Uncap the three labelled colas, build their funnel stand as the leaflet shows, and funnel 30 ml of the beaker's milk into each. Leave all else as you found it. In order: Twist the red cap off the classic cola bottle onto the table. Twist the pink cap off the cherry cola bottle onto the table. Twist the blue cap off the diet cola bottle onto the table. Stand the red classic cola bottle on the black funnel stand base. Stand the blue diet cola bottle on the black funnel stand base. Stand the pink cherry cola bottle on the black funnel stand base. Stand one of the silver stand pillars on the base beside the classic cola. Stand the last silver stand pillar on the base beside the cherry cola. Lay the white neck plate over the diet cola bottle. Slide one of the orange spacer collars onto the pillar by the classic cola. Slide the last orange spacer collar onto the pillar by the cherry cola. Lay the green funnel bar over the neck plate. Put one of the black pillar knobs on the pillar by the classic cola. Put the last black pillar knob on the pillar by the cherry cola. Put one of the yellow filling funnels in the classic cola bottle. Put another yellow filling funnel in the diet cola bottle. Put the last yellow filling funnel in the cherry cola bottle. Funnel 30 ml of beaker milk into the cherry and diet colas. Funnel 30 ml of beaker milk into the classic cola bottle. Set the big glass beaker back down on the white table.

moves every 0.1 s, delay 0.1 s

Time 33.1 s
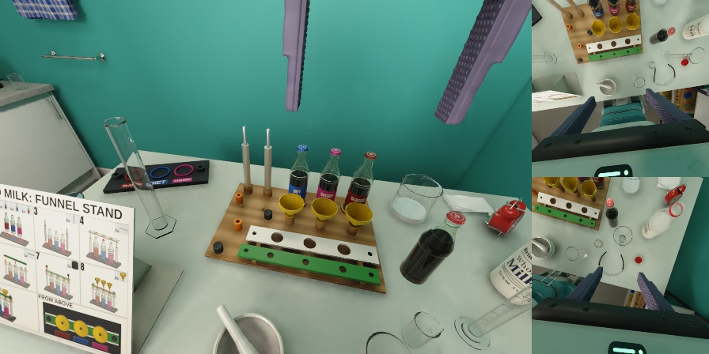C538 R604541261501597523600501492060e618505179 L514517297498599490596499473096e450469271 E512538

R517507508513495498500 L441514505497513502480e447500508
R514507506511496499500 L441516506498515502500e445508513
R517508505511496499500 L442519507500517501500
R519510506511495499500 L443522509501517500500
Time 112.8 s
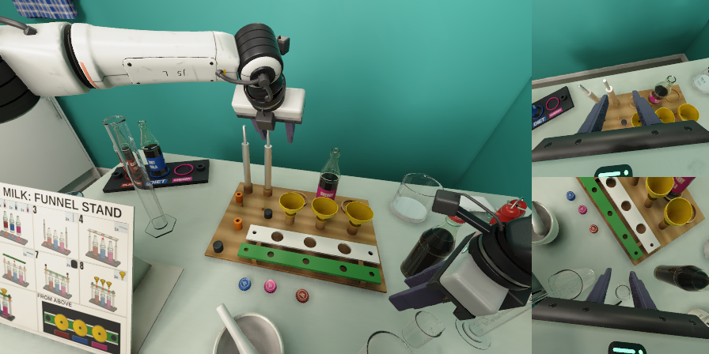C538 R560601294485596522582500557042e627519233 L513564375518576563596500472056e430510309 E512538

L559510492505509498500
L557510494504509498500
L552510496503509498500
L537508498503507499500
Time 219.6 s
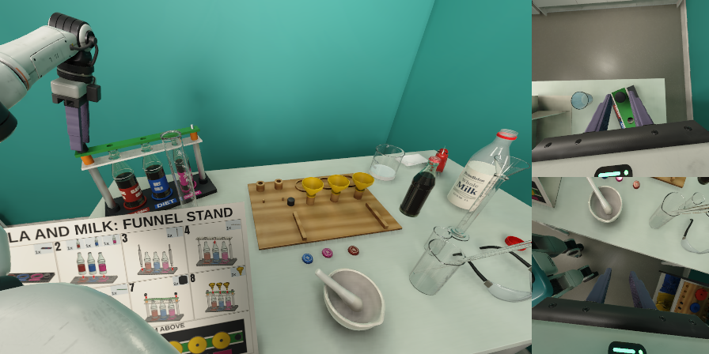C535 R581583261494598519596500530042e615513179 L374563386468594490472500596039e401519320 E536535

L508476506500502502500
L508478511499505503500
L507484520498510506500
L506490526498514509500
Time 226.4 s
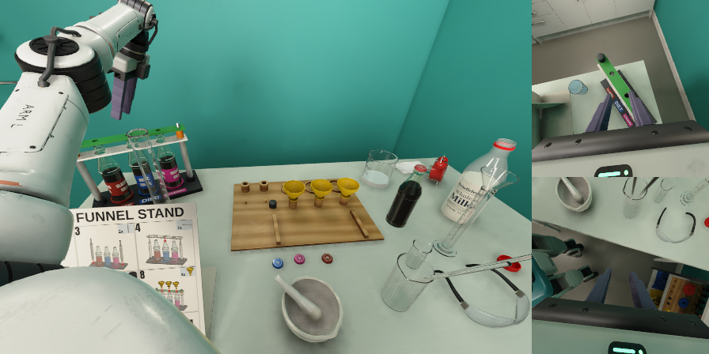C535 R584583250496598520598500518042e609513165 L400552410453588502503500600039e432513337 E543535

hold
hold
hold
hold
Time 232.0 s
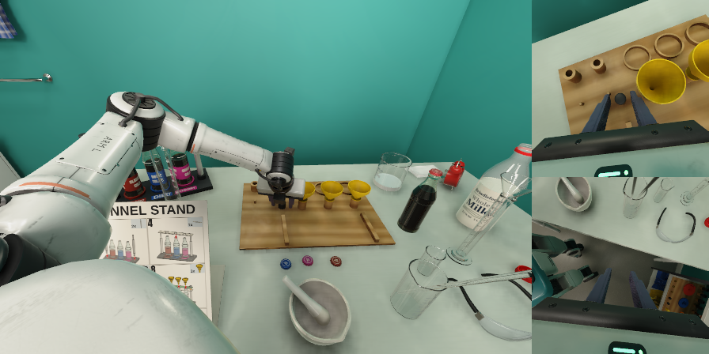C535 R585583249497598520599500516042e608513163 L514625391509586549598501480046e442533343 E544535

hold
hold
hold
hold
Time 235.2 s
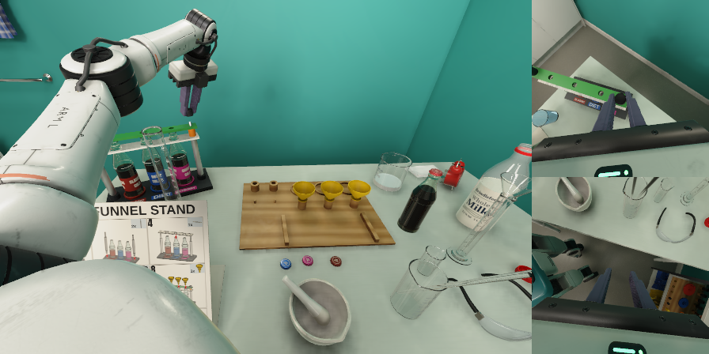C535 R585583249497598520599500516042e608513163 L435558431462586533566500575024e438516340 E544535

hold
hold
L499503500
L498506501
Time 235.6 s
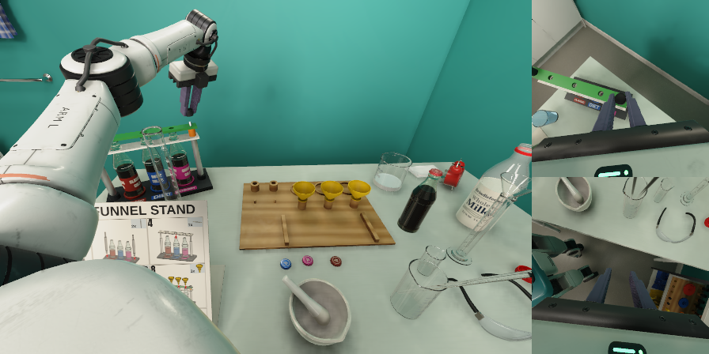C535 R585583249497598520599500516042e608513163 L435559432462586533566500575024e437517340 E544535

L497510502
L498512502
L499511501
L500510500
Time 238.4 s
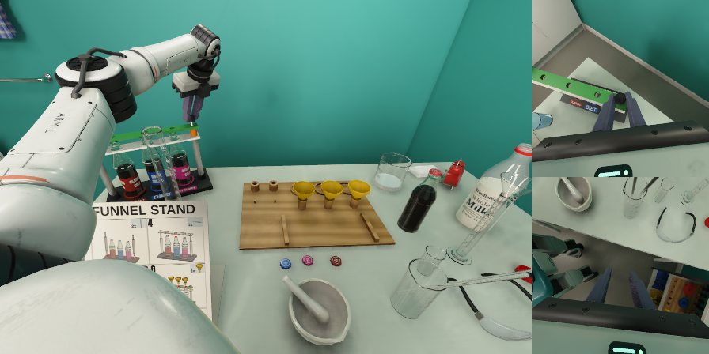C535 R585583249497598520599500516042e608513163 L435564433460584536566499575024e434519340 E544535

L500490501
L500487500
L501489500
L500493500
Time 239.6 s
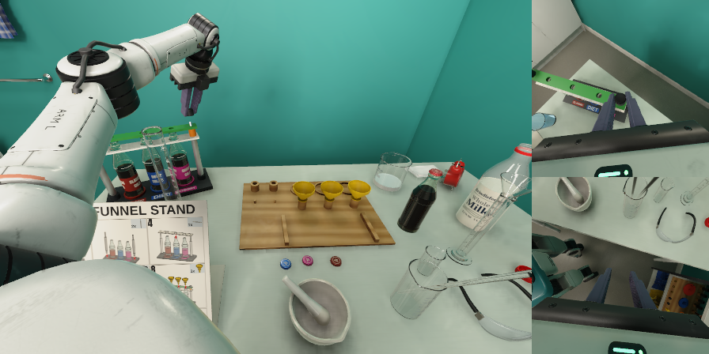C535 R585583249497598520599500516042e608513163 L435560432460584536566499575024e435518339 E544535

L498512498
L499512498
L500510499
L500509500
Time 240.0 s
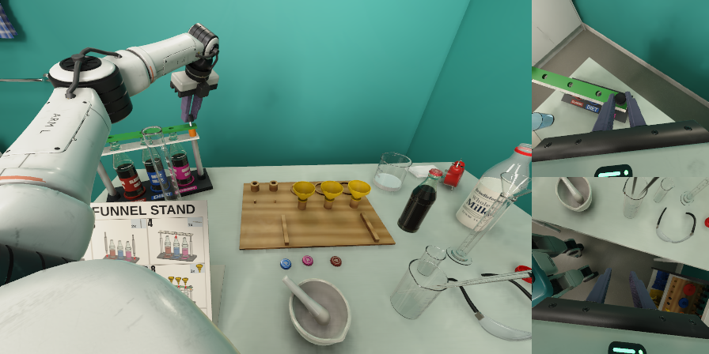C535 R585583249497598520599500516042e608513163 L435564432460584537566499575024e432519339 E544535

L500513500
L499517501
L497521501
L496526501
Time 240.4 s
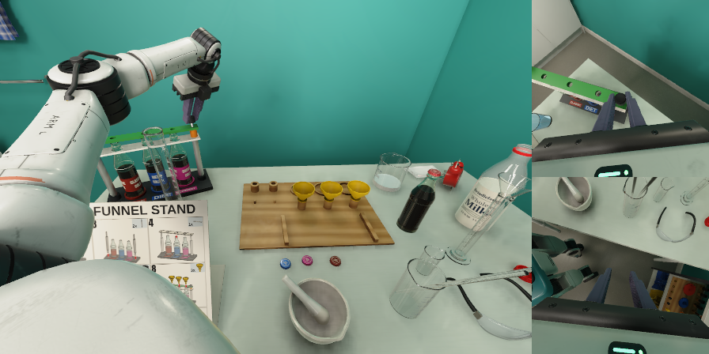C535 R585583249497598521599500516042e607513164 L435564433460583539567497575024e431520340 E544535

L496530500
L495534501
L494538502
L494538501
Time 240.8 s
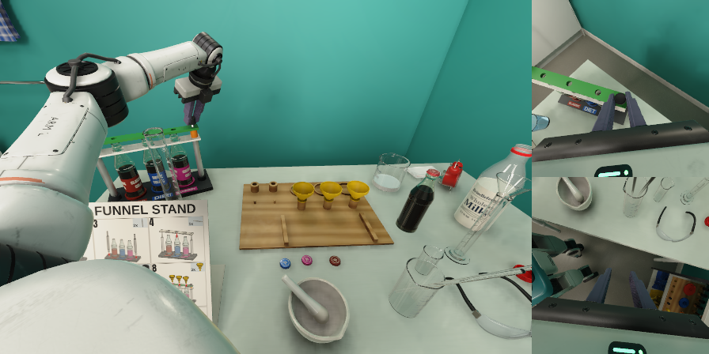C535 R584583249496598521599500516042e607513165 L436565434459581542567495574024e429521341 E544535

L493538501
L494531502
L493531501
hold
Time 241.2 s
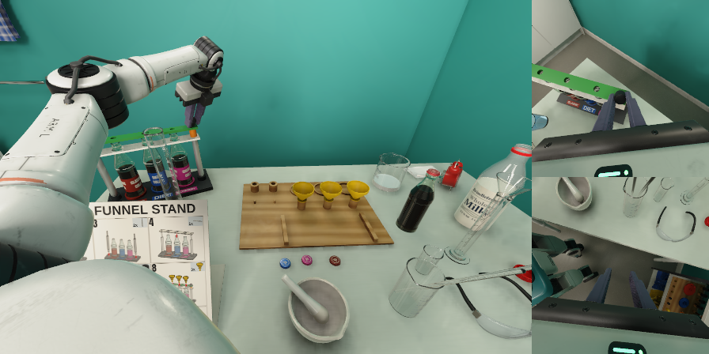C535 R584583249496598521599500516042e607513165 L436567433459582541567496574024e429522341 E544535

hold
L493528502
L493524501
L495517501
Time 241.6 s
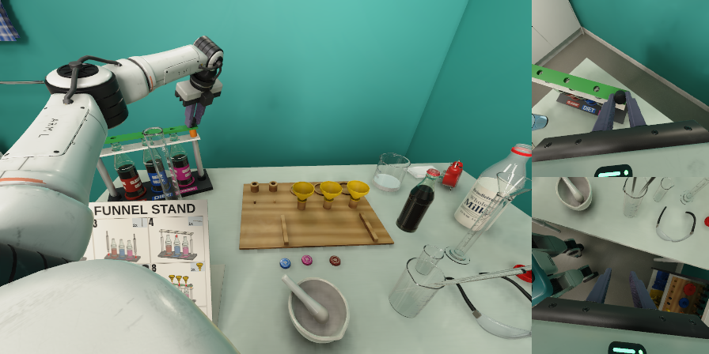C535 R584583249496598521599500516042e607513164 L436567433460582540567496574024e430522341 E544535

L496510500
L498503499495500499500
L500495499
L500488500
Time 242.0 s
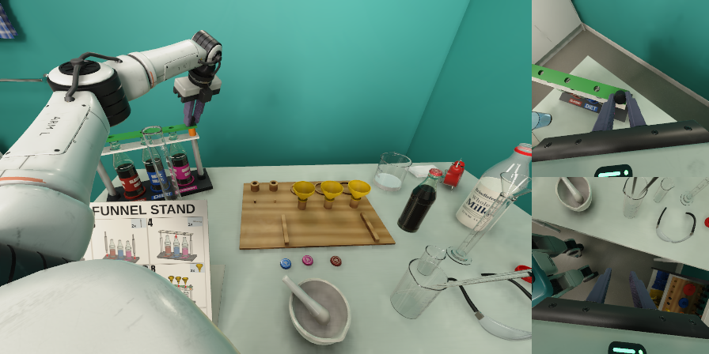C535 R585582249497598520599500516042e608513163 L436566431460585536567500575024e432520339 E544535

L501483500
L501486500
L500491500
hold
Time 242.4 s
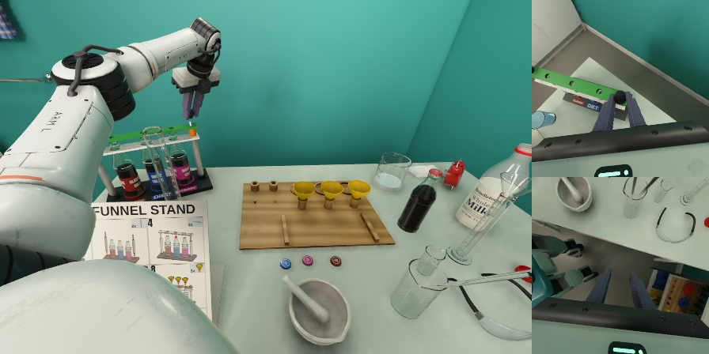C535 R585583249497598520599500516042e608513163 L436560431460585536567500575024e434518339 E544535

R500501500 L500499500
hold
hold
hold
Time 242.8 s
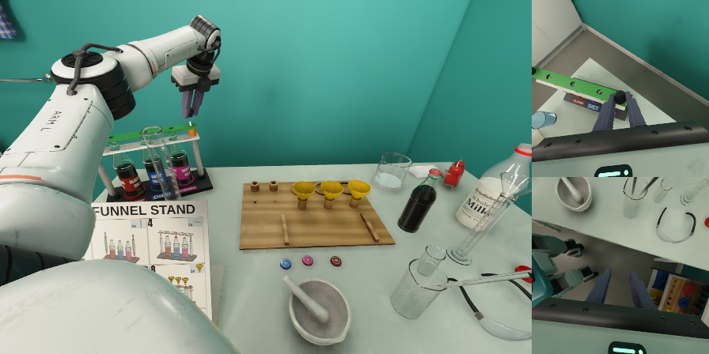C535 R585583249497598520599500516042e608513163 L436560431460585536567500575024e434518339 E544535

hold
L497497500
L492491500500499500500
L477483499500497500500
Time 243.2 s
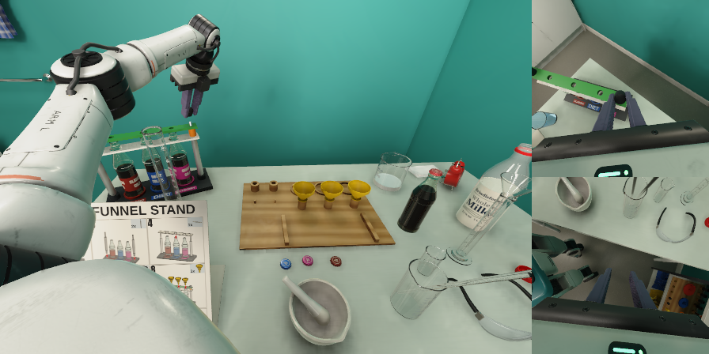C535 R585583249497598520599500516042e608513163 L435558431460585535566500575024e434517339 E544535

L463477497500497500500
L452476495500497500500
L447477495500496501500
L445479494500496501500
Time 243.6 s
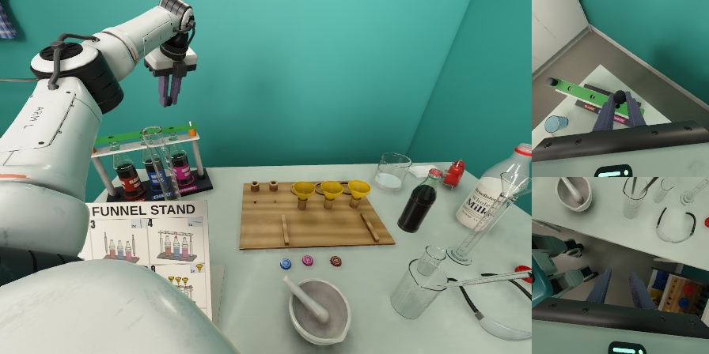C535 R585583249497598520599500516042e608513163 L415548430459585533562500578024e430514337 E544535

L444480493
L443483491
L443486489
L445489486500501501500
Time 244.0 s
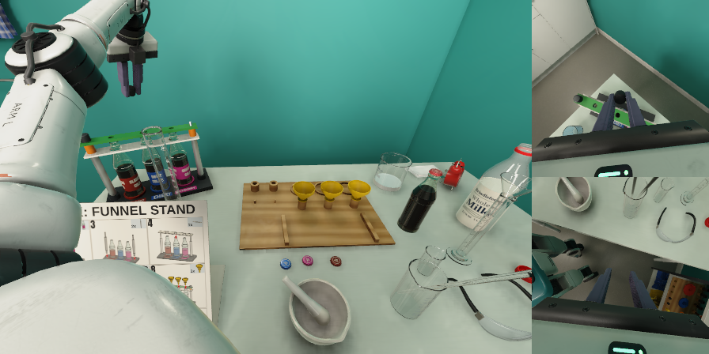C535 R585583249497598520599500516042e608513163 L390540426458585532561500579024e425511335 E544535

L448493483500503501500
L457500480500506501500
L469507479500507501500
L486514479500507500500
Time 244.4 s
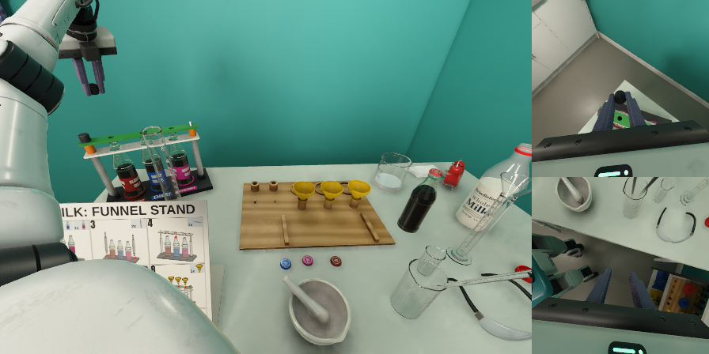C535 R585583249497598520599500516042e608513163 L371540417461585536567500574024e408518327 E544535

L503518479499506499500
L522525482497507498500
L539531484495509496500
L549532487494510495500
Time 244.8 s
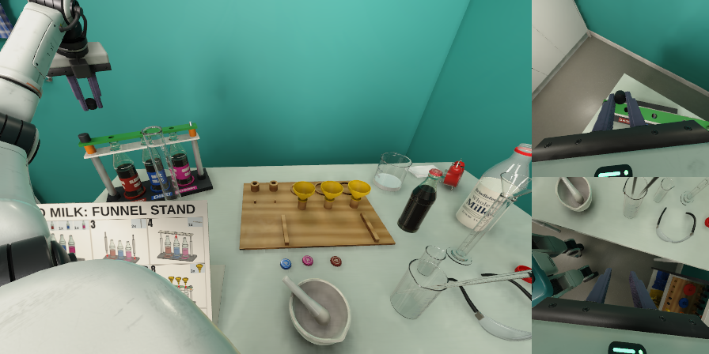C535 R585583249497598520599500516042e608513163 L379551409467587538576500565024e398536323 E544535

L554529489493511495500e493513494
L557527489493512495500
L558525490493511494500
L559523491492511494500
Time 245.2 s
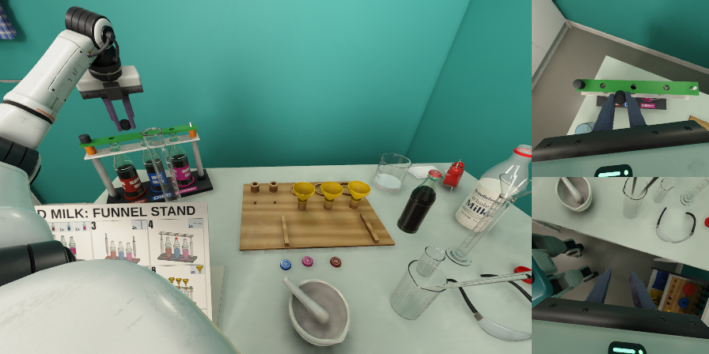C535 R585584249497598520599500516042e608513163 L403563404479592534585501552024e396541321 E544535

L560522491492510495500
L560522491493509496500
L559521491493508496500
L559522490492506496500
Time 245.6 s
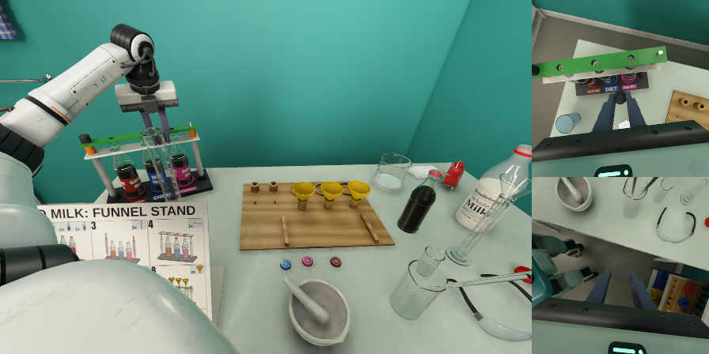C535 R585584249497598520599500516042e608513163 L428573400487596527592501540024e399537324 E544535

L558523489492505496500
L557525487493504496500
L556526486493502496500
L555528485493500496500
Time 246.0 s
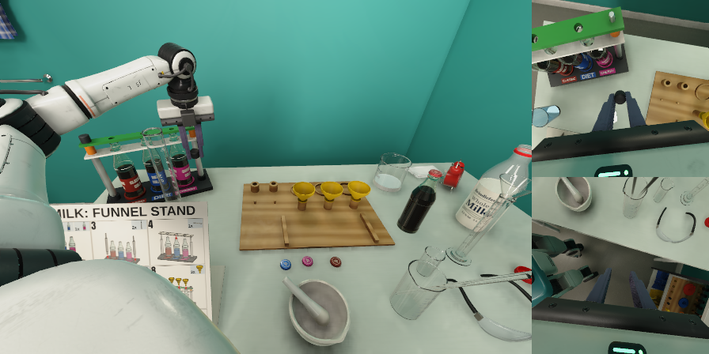C535 R585584249497598520599500516042e608513163 L452583394493598517594501534024e406530329 E544535

L554530484493499496500
L552533483494497497500
L549536481494496497500
L547538480494495497500
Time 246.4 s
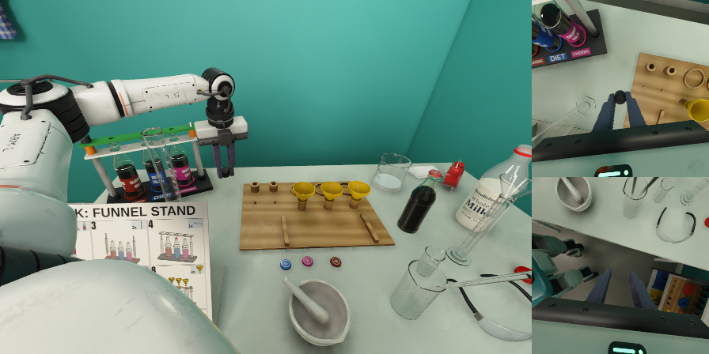C535 R585584249497598520599500516042e608513163 L474597387496600508593501537024e417526335 E544535

L544539480495494497500
L539541480495493497500
L533539481496492497500
L521529487498494498500
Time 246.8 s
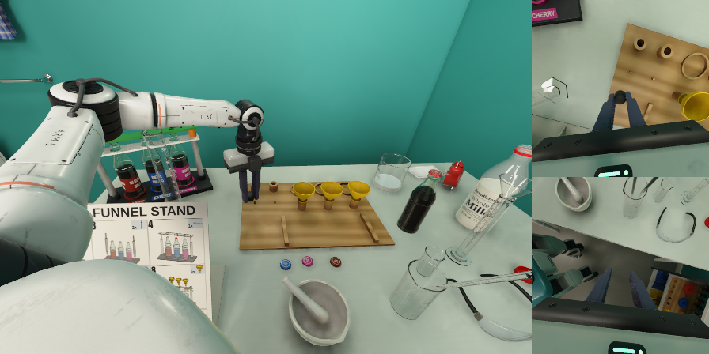C535 R585584249497598520599500516042e608513163 L491614378498600501588501547024e429528340 E544535

L511518493499497498500
L504508497
hold
L500500500
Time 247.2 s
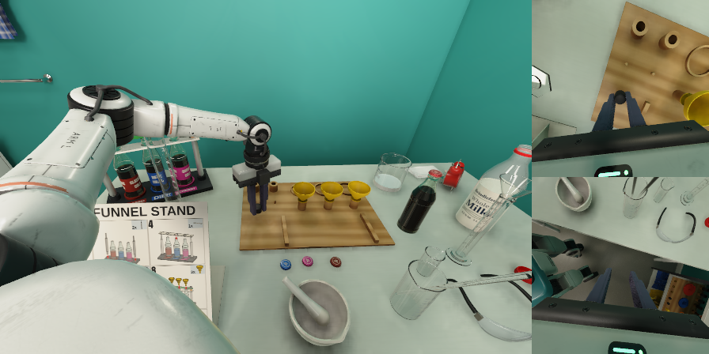C535 R585584249497598520599500516042e608513163 L493619376500600500587500549024e430530341 E544535

hold
L500501500
L500503500
L500506500
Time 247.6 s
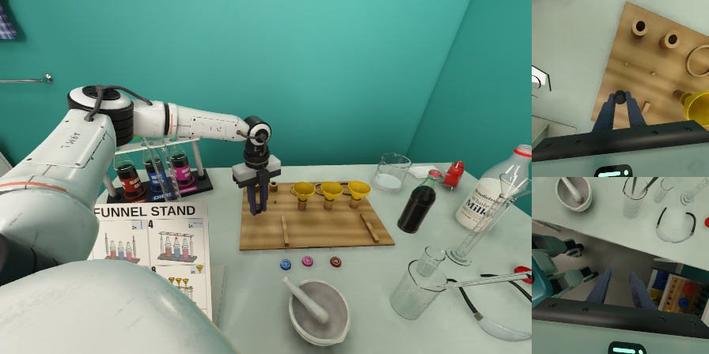C535 R585584249497598520599500516042e608513163 L493619376500600500587500549024e431530341 E544535

L500510500500501501500
L500514499
L500514499
L500511500
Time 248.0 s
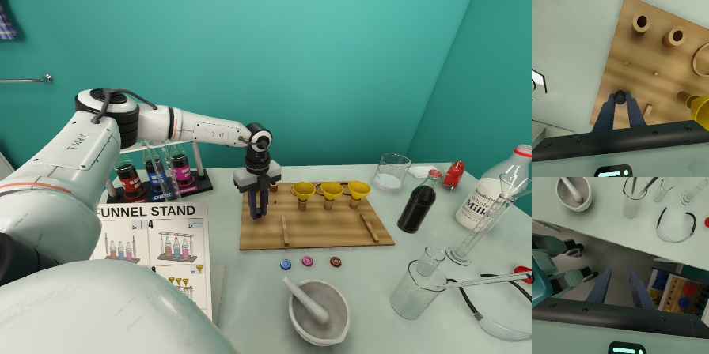C535 R585584249497598520599500516042e608513163 L493625376499600500588501548024e432532341 E544535

L500508500
L500505500
hold
hold
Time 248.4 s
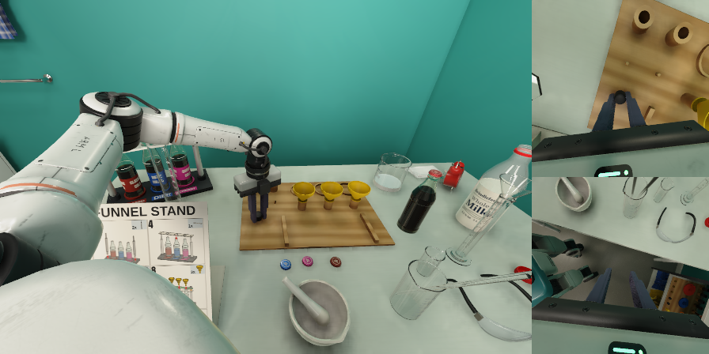C535 R585584249497598520599500516042e608513163 L493627376499600500588501548024e433533341 E544535

L500501500500500500515
hold
hold
hold
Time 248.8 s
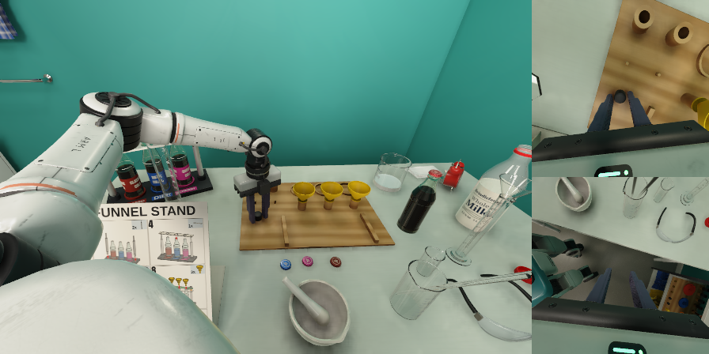C535 R585584249497598520599500516042e608513163 L493627376499600500588501548039e433533341 E544535

hold
hold
L500495500
L500490500
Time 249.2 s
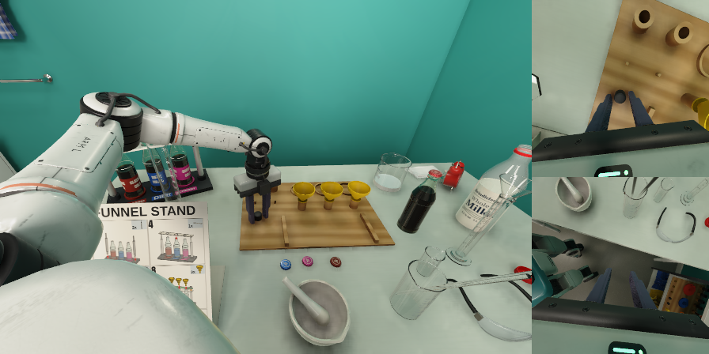C535 R585584249497598520599500516042e608513163 L493626376499600500588501548039e432532341 E544535

L500483500
L500477500500500500507
L501475500503499501500e498487498
L502479498506498504500e500487498
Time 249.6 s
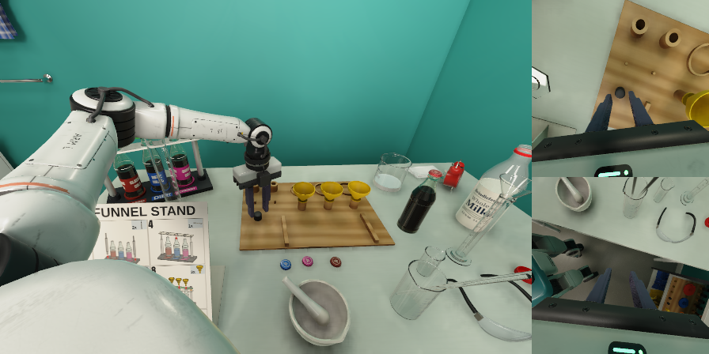C535 R585583249497598520599500516042e608513163 L493617376499600502587500549039e431528340 E544535

L505486496511496507500e508492501
L506494495516493510500e514496503
L506497494517492512500e524497505
L506498495517491513500
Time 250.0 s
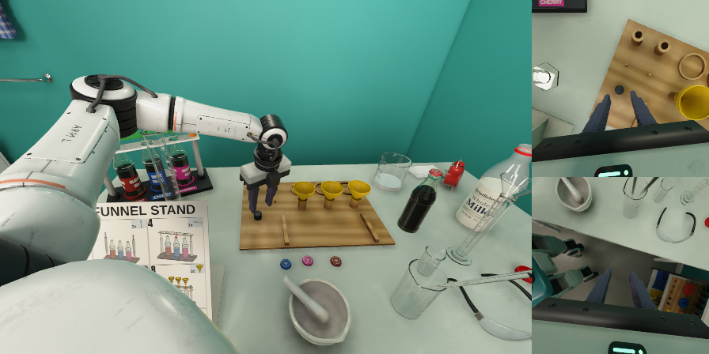C535 R585583249497598520599500516042e608513163 L496613374484596522583500556046e437526341 E544535

L505499496516490513500
L503501497515490512500
L502504499513489512500
L502506500511488511500
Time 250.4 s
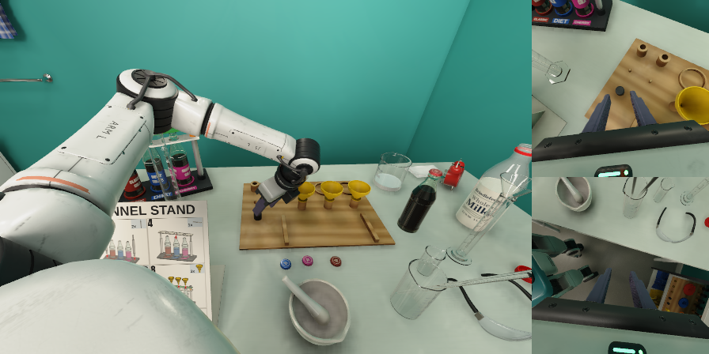C535 R585583249497598520599500516042e608513163 L497613372462584539572500569046e455525343 E544535

L502506500508491508500
L502505500505496505500
hold
hold
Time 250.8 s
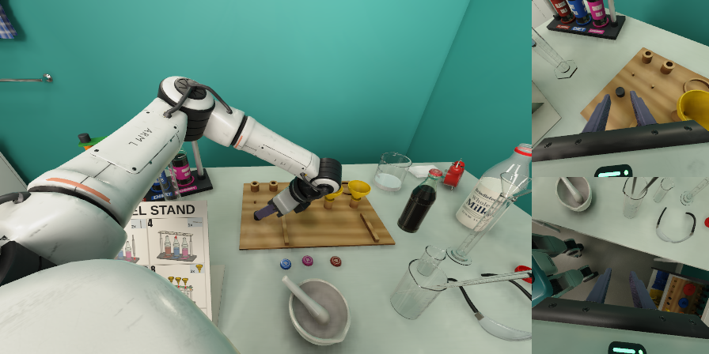C535 R585583249497598520599500516042e608513163 L498615372452576543566500575046e465527342 E544535

L500500501500500500500
hold
hold
hold
